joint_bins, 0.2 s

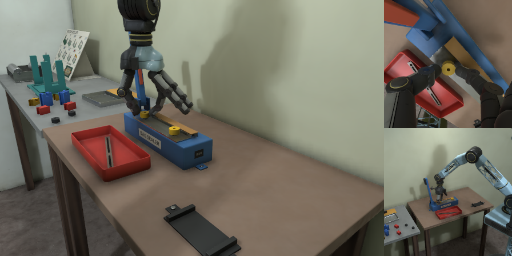R joints -22 43 -9 93 9 45 72, 756 197 99, 0 0 -100, 45 -89 0, 25, tips 0 -24 176, 30 124 157, 0 23 178, -30 125 157. Torso joints 531. Camera 171 -388 355, 76 54 -36, 58 -81 1

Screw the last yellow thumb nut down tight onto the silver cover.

116 130 111 128 143 130 182 11 128 136 125 128 123 133 128 117 123 128 121 134 128
